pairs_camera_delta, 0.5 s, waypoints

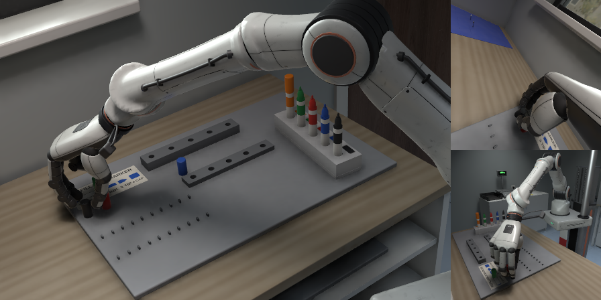R -278 95 1326, 2 81 58, -96 -16 25, 27, tips 21 42 177, 34 91 178, 9 90 178, -14 57 93, -30 55 85. Base. Camera 858, -9 -82 -56

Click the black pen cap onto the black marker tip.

position x=+0 y=+6 z=+4 rotation rx=+0.0 ry=+0.0 rz=+0.1 grip=-17 thumb thumb_x=+0 thumb_y=+8 thumb_z=+0 index index_x=-1 index_y=-7 index_z=+0 middle middle_x=+0 middle_y=-10 middle_z=+0 ring ring_x=+0 ring_y=+0 ring_z=+0 little little_x=+0 little_y=+0 little_z=+0 | base forward=+0 left=+0 turn_left=+0.0
